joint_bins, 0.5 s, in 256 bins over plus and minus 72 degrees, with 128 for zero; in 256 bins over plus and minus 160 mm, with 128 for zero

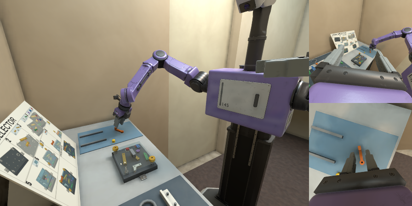R joints 152 56 3 106 -76 -72 -53, 480 -512 52, 13 -44 -89, -96 -30 1, 32. L joints 151 84 54 126 -11 -37 140, 446 145 401, 39 -92 -9, -92 -39 -3, 94. Torso joints 714. Base. Camera 822 230 429, -61 -73 -31, -76 65 -2

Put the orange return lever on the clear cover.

127 128 129 128 128 129 128 86 128 128 128 128 128 128 128 255 128 128 128 128
